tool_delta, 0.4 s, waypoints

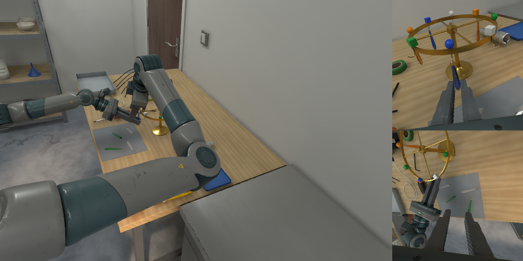R -199 498 795, -31 86 39, 9 44 -89, 30. L -228 678 994, 86 50 13, 14 1 -99, 13. Base. Camera 726, 6 58 81, 100 -10 0

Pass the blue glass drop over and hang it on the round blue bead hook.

L501500500500499499513 B500500500
